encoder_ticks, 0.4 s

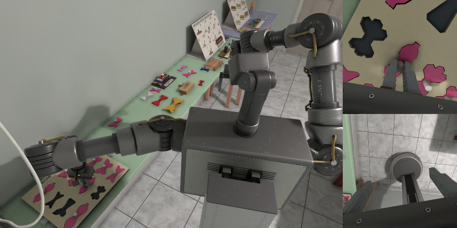R joints 149 -8 -132 98 -29 51 -157, 456 10 1310, 0 0 -100, 0 -100 0, 110. L joints 84 122 -123 107 -53 -7 77, 61 654 939, 0 -1 -100, -10 100 -1, 13. Torso joints 881. Base. Camera -476 122 1953, 73 14 -66, 19 -98 0
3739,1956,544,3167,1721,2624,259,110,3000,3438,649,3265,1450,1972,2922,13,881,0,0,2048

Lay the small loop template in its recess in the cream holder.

3739,1956,544,3167,1721,2624,259,110,3005,3436,638,3262,1457,1969,2921,0,881,0,0,2048
